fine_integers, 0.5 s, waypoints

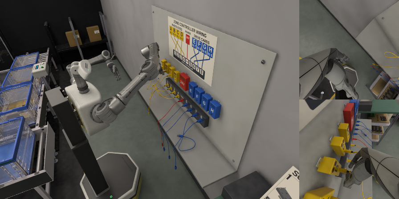R 730 33 1070, 59 19 -78, -28 -86 -42, 8, tips 17 35 121, 18 70 123, 7 49 68, -11 46 60. L 463 408 990, -24 -89 -38, -37 -28 89, 104, tips 9 10 133, 25 -112 135, 6 -113 135, -11 -113 131. Base. Camera -129 -1095 1856, 42 68 -60, 81 -58 -10
73042,3344,107018,-26258,5824,-8059,794,1724,3498,12071,1798,6957,12301,682,4866,6783,-1068,4609,6045,46330,40822,98991,18861,-5320,233,10370,876,995,13308,2486,-11242,13486,647,-11264,13529,-1136,-11322,13130,0,0,0

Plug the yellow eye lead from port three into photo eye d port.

63135,2990,111135,-25428,7269,-7598,1015,1726,3305,12171,1790,6918,12402,682,4772,7885,-1063,4402,7012,46311,40782,99019,18871,-5323,236,10370,877,991,13309,2491,-11246,13485,651,-11255,13531,-1137,-11323,13129,12,-2,-4
